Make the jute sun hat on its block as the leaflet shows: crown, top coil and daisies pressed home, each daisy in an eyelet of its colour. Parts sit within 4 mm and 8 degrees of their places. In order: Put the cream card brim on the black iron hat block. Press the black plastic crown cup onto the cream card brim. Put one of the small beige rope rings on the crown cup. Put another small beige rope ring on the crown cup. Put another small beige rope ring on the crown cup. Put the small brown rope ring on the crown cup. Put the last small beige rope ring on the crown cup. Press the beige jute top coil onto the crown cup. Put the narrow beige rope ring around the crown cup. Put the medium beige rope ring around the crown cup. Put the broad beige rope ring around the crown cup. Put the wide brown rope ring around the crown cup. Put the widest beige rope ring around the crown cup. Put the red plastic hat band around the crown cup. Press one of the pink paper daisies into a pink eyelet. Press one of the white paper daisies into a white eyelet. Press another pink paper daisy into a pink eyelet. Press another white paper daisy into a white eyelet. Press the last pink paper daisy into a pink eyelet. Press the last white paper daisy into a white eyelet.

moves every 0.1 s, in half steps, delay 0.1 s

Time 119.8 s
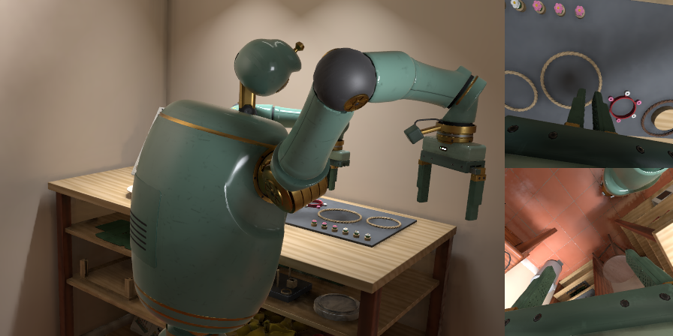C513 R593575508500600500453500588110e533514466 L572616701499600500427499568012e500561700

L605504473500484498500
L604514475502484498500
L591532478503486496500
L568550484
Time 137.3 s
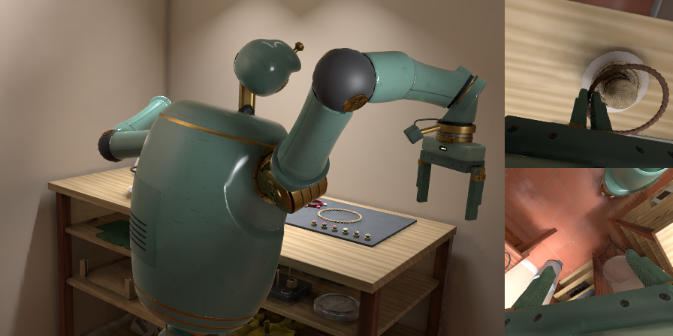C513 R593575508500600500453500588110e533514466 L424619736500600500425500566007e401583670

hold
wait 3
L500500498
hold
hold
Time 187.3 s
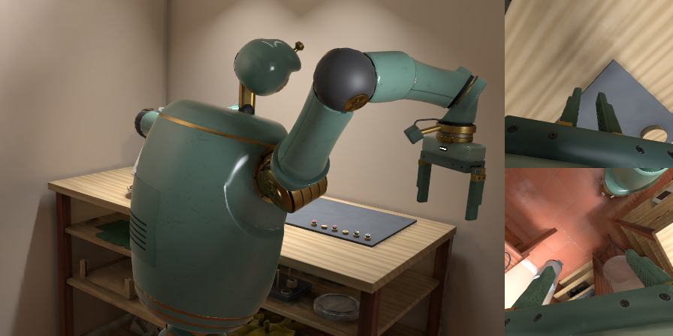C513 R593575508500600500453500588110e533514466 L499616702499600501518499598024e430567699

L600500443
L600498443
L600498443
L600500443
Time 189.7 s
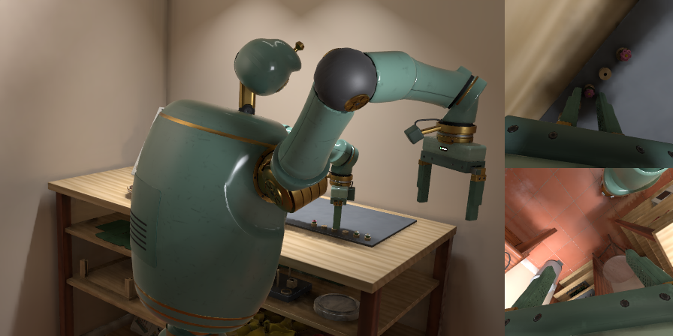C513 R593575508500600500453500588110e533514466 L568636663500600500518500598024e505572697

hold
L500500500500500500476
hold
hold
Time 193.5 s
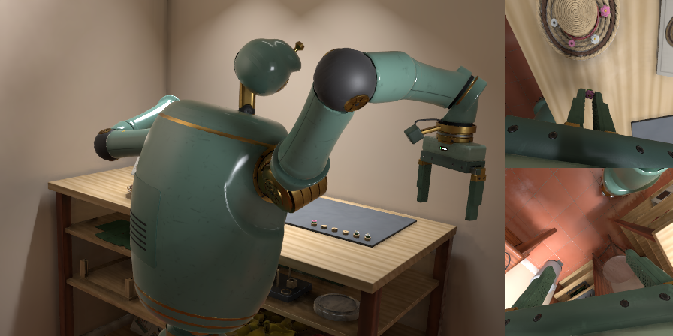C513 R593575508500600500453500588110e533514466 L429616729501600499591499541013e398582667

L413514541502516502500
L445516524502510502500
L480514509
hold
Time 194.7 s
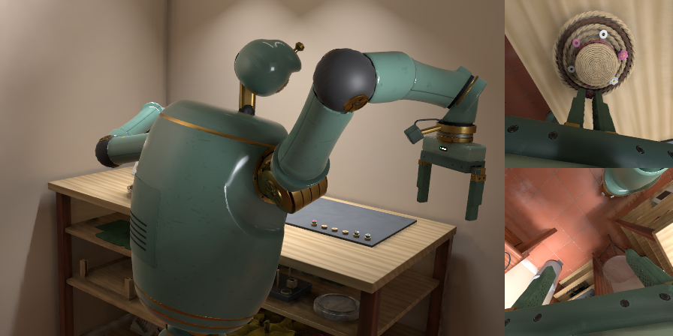C513 R593575508500600500453500588110e533514466 L417626734500600500594500534013e400588666

L500526500e507524497
L500518500e504514499
L498514500
L498512500
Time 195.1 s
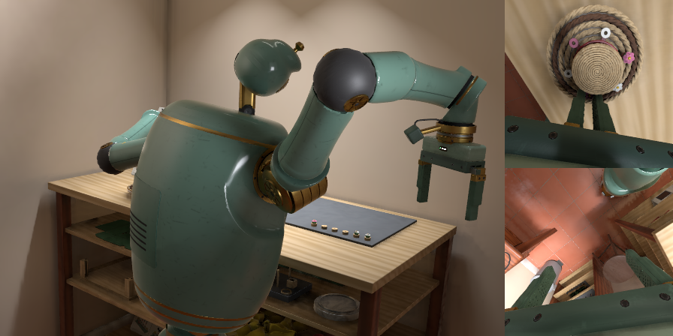C513 R593575508500600500453500588110e533514466 L417630734500600500594500534013e401592666

hold
hold
L500500500
L500496500
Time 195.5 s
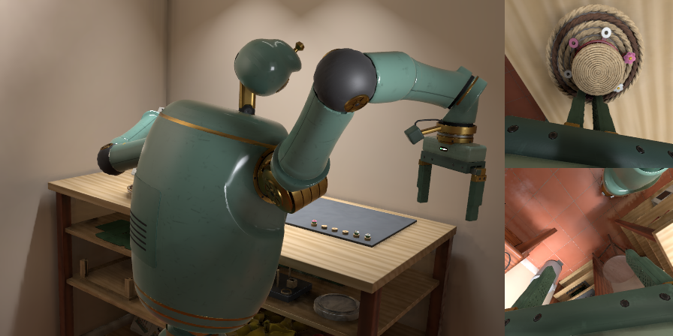C513 R593575508500600500453500588110e533514466 L417630734500600500594500534013e401592666

L500494498
hold
hold
hold
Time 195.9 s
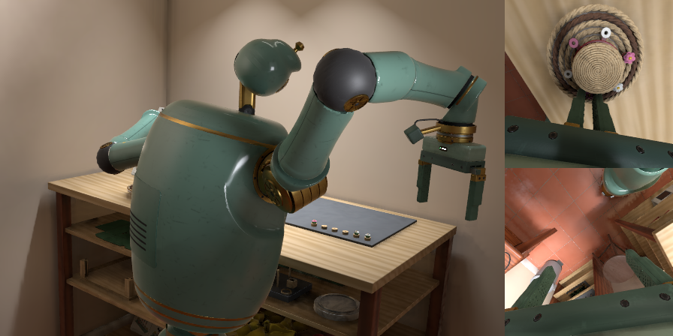C513 R593575508500600500453500588110e533514466 L417630734500600500594500534013e401591666

L498504502
L498506500500500500514
L500504500500500500508
hold
hold
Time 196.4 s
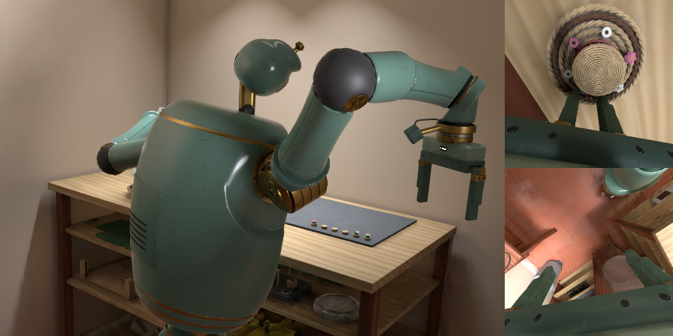C513 R593575508500600500453500588110e533514466 L417631734500600500594500534021e401592666

L500498498
L500490498
L500480498
L500460498
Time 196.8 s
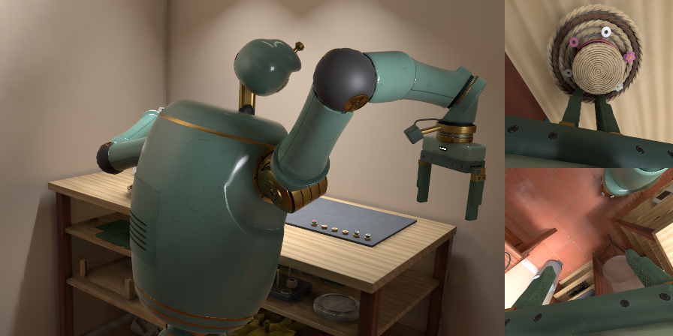C513 R593575508500600500453500588110e533514466 L417629734500600500594500534021e400590666

L507444495e491464504
L535444484e489462504
L568454472500500500503e493458505
L590474464e495464505
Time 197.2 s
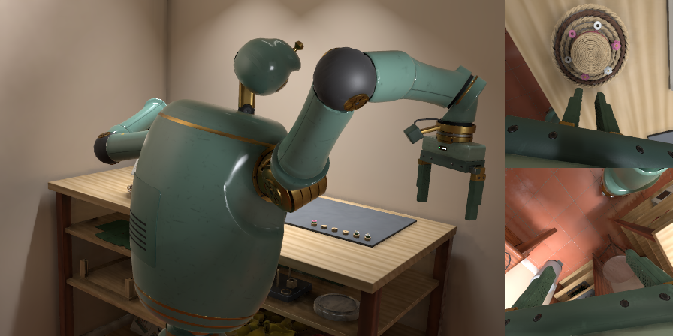C513 R593575508500600500453500588110e533514466 L425617731500600500594500534023e398582666

L601492460e500474510
L603498458e507484518
L603500458
L603502458
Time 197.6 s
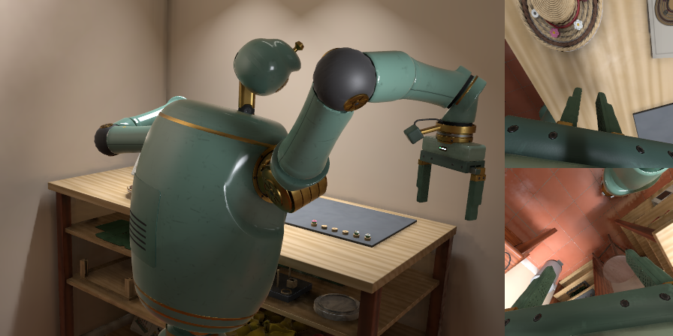C513 R593575508500600500453500588110e533514466 L447616722499600501594500534024e399577670

L603500458
L601500458e530482546
L604500456e543488555
L604500456e548486558
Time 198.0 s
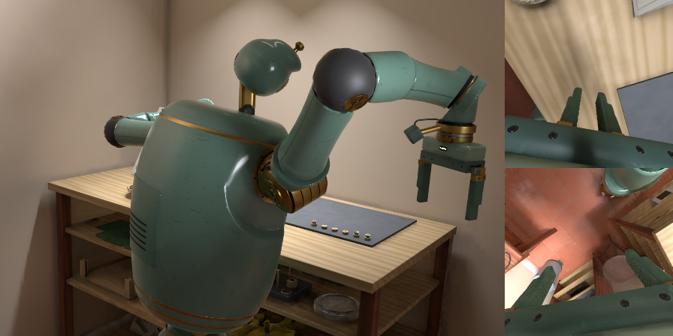C513 R593575508500600500453500588110e533514466 L472616712499600500594501534024e406573680

L602500456e554486559
L602500454
L602500454
L600500453
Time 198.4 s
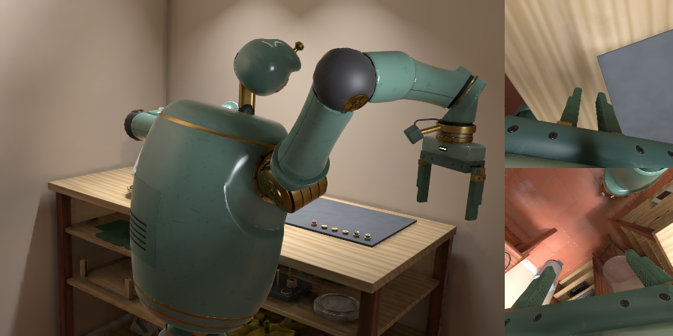C513 R593575508500600500453500588110e533514466 L491616704499600500594501534024e420569693

L600500451
L601500449
L599500449
L599500449
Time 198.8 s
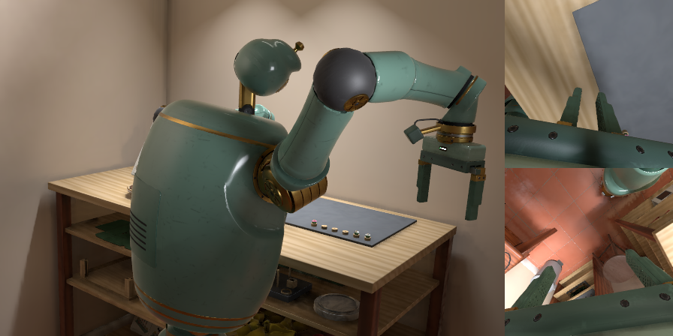C513 R593575508500600500453500588110e533514466 L512617693499600500594501534024e441566704

L599498447e615484525
L597498447
L597498447
L596500444
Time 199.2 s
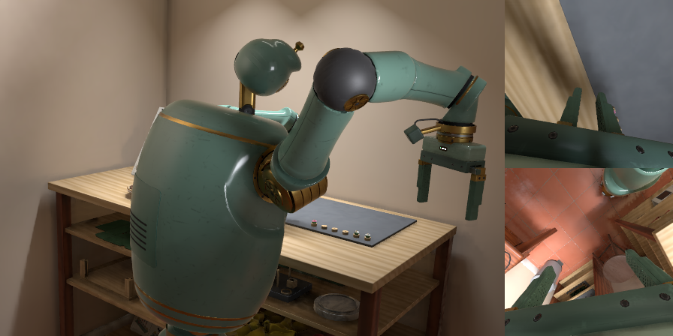C513 R593575508500600500453500588110e533514466 L533616682499600500594501534024e466563708

L596500442
L596500442
L596498442
L596498442
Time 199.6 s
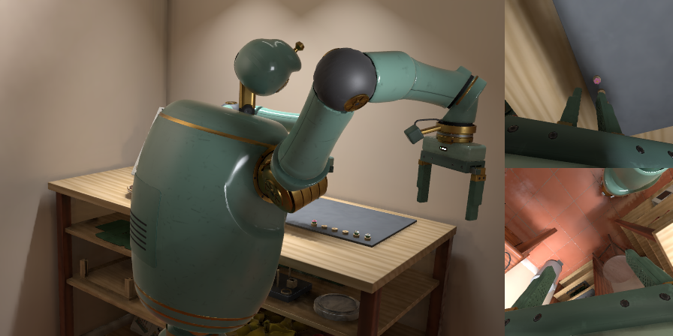C513 R593575508500600500453500588110e533514466 L554616669499600500594501534024e491562704

L596500442
L596508444
L591518446
L575538457
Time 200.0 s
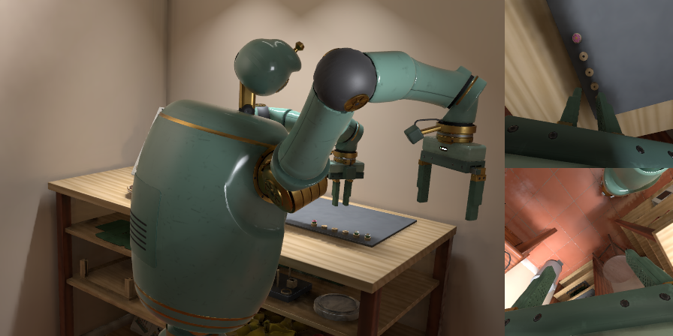C513 R593575508500600500453500588110e533514466 L574619657499600500594501534024e512562693

L554550469
L527536485
L509512496
L502500500500502498500
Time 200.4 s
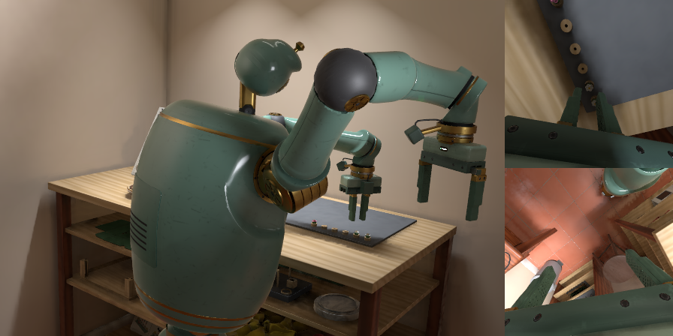C513 R593575508500600500453500588110e533514466 L581626653499600500594501534024e518567688

hold
hold
hold
hold
L500522502
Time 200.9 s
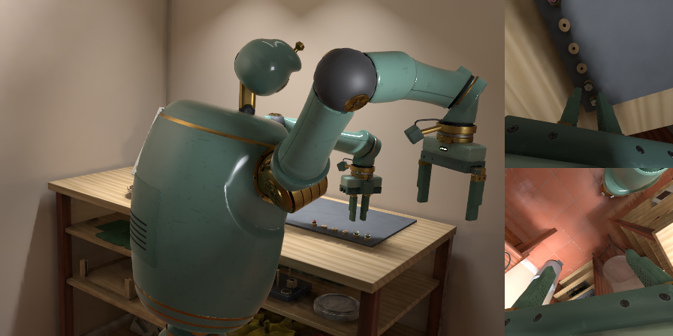C513 R593575508500600500453500588110e533514466 L581626653500600500594500533024e518567688

L500544502
L498548500
L498536500
L498518500
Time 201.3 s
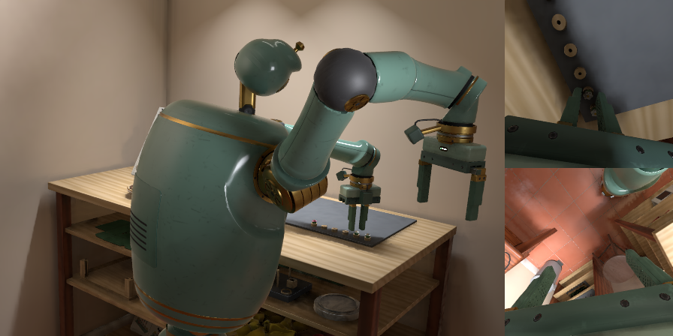C513 R593575508500600500453500588110e533514466 L581635653500600500594500533024e518573688

hold
L500500500
L500500500500500500476
hold
hold
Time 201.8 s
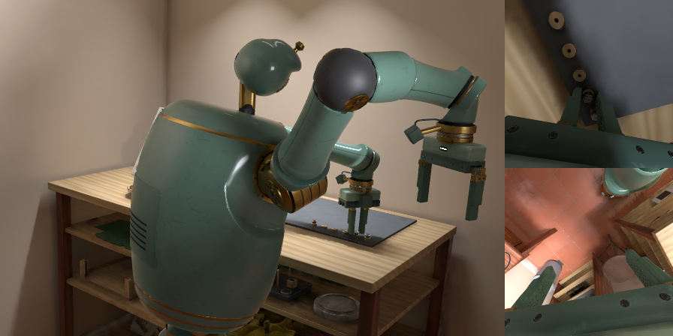C513 R593575508500600500453500588110e533514466 L581636653500600500594500533013e518574688

hold
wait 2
L500478500
L498454502
L486428508
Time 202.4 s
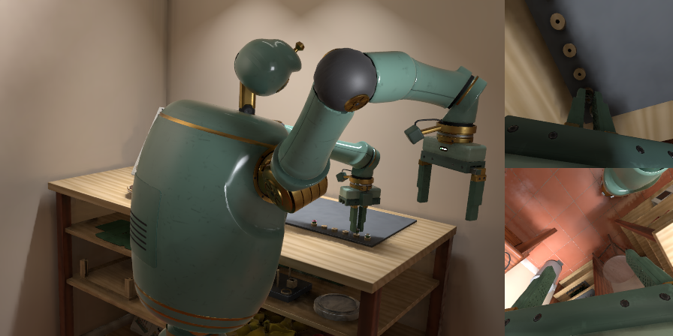C513 R593575508500600500453500588110e533514466 L581631653500600500594500533013e518571688

L470414517
L445428533
L423456545
L411480553
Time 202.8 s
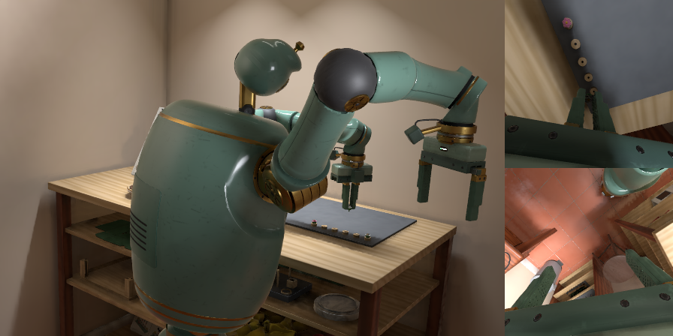C513 R593575508500600500453500588110e533514466 L568616661501600500594499533013e507562696

L406494556
L406498556
L406498556
L406500556
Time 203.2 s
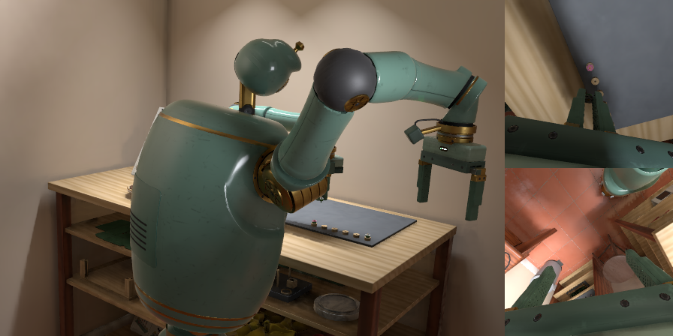C513 R593575508500600500453500588110e533514466 L548616673501600500594499533013e486562705

L404500556
L404500556
L406500556
L406500556
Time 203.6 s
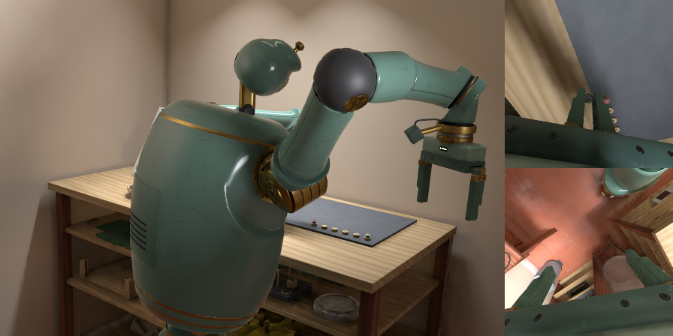C513 R593575508500600500453500588110e533514466 L531616683501600500594499533013e462564708

L406500556
L404500556
L404500556
L406500556
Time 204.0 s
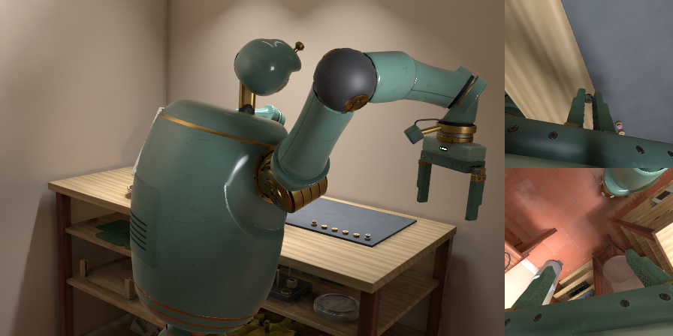C513 R593575508500600500453500588110e533514466 L511616695500600500594500533013e438566703

L406500558
L406500558e413512453
L406500556e420518451
L406500556500500500500e430516448
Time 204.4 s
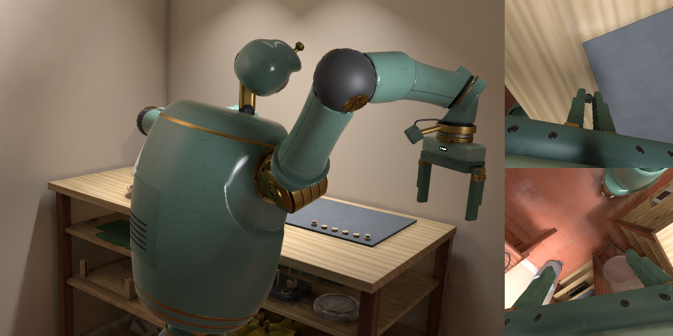C513 R593575508500600500453500588110e533514466 L491616708500600500594500533013e420569693

L406500556e438514450
L406500556e450516454
L406498558e461516460
L406500558e470516466
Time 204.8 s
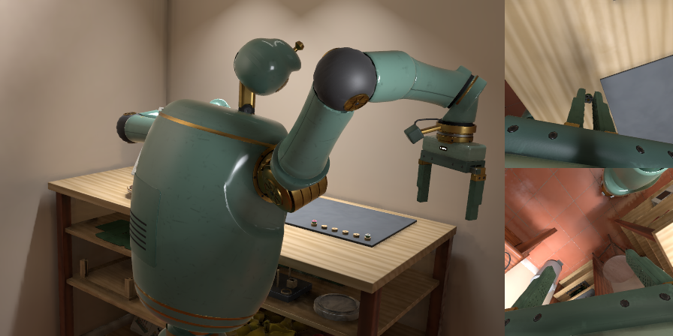C513 R593575508500600500453500588110e533514466 L470616720501600499594500533013e409572683

L406500556e472514466
L406500556e482514476
L406498558e489514484
L406498558e492512488
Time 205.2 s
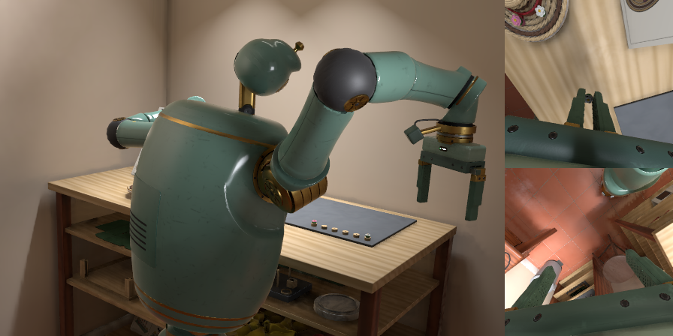C513 R593575508500600500453500588110e533514466 L450616732501600499594500533013e404575678

L406500556e497514493
L406500556e504516501
L406500558
L408498558
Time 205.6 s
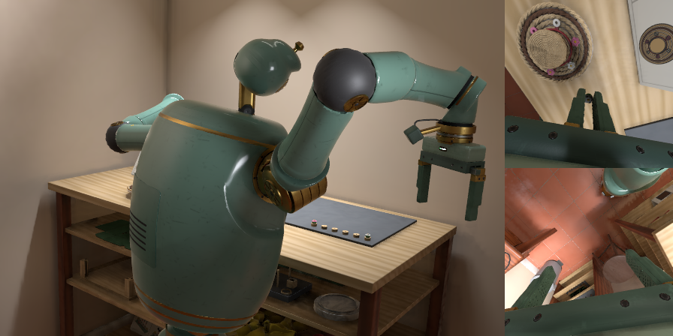C513 R593575508500600500453500588110e533514466 L430616744501600499594499533013e405578678

L406498558
Re500498500 L411506555504500503500e529508530
L422514549
L452516528
